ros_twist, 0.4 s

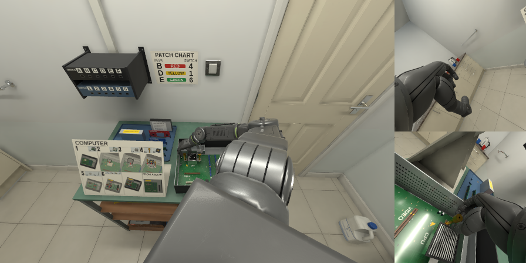R 396 -462 80, 1 2 -100, 93 38 2, 21, tips 13 23 105, 20 56 105, 6 56 105, -8 33 54, -18 33 49. L 530 300 378, 41 8 -91, -90 15 -40, 28, tips 13 -11 91, 13 -67 92, 5 -36 62, -8 -34 55, -18 -33 50. Base. Head -60 46. Camera 93 -71 773, 35 -61 -72, -87 -50 0

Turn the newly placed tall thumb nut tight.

right_twist: {linear: {x: 0.000, y: 0.000, z: 0.001}, angular: {x: 0.00, y: 0.00, z: 0.01}}
right_gripper: {position: 0.017}
right_thumb: {thumb_x: 0.000, thumb_y: 0.007, thumb_z: 0.000}
right_index: {index_x: 0.000, index_y: -0.005, index_z: 0.000}
right_middle: {middle_x: 0.000, middle_y: -0.005, middle_z: 0.000}
right_ring: {ring_x: 0.000, ring_y: 0.000, ring_z: 0.003}
right_little: {little_x: 0.002, little_y: 0.000, little_z: 0.004}
left_twist: {linear: {x: 0.000, y: 0.000, z: 0.000}, angular: {x: 0.00, y: 0.00, z: 0.00}}
left_gripper: {position: 0.029}
left_thumb: {thumb_x: 0.000, thumb_y: 0.000, thumb_z: 0.000}
left_index: {index_x: 0.000, index_y: 0.000, index_z: 0.000}
left_middle: {middle_x: 0.000, middle_y: 0.000, middle_z: 0.000}
left_ring: {ring_x: 0.000, ring_y: 0.000, ring_z: 0.000}
left_little: {little_x: 0.000, little_y: 0.000, little_z: 0.000}
cmd_vel: {linear: {x: 0.000, y: 0.000}, angular: {z: 0.000}}
head: {pan: 0.00, tilt: 0.00}
